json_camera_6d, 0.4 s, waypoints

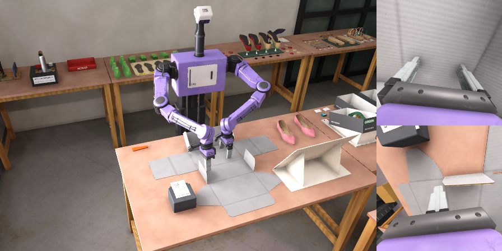R 107 232 1700, 7 93 35, -34 -30 89, 0. L 234 165 1980, -1 83 56, -35 -53 78, 94. Base. Camera 1255, 1 -83 -56
{"right": {"position": [0.107, 0.232, 1.700], "rotation": [-0.936, 0.185, -0.299, -0.343, -0.303, 0.889], "gripper": 0.000}, "left": {"position": [0.234, 0.165, 1.980], "rotation": [-0.937, 0.187, -0.295, -0.349, -0.526, 0.775], "gripper": 0.094}, "base": [0.000, 0.000, 0.000]}

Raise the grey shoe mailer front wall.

{"right": {"position": [0.114, 0.285, 1.705], "rotation": [-0.936, 0.184, -0.299, -0.342, -0.279, 0.897], "gripper": 0.000}, "left": {"position": [0.234, 0.176, 1.987], "rotation": [-0.937, 0.190, -0.293, -0.350, -0.527, 0.775], "gripper": 0.094}, "base": [0.000, 0.000, 0.000]}
